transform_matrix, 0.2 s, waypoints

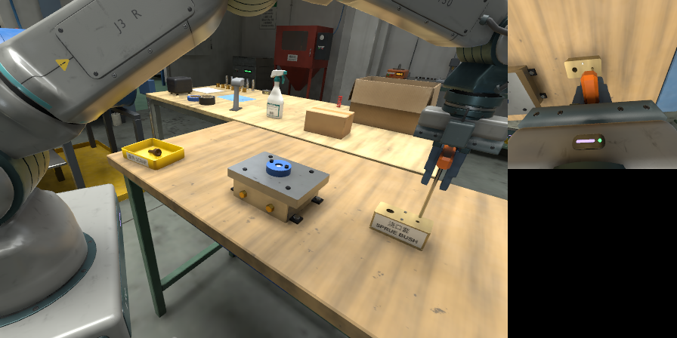R 691 -173 138, 0 1 -100, 37 -93 0, 17. Base. Camera 215 -352 342, 43 78 -46, 88 -47 4
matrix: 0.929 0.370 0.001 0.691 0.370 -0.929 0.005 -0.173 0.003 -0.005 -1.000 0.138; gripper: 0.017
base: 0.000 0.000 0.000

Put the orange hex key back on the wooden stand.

matrix: 0.929 0.369 0.001 0.690 0.369 -0.929 0.005 -0.172 0.003 -0.004 -1.000 0.123; gripper: 0.000
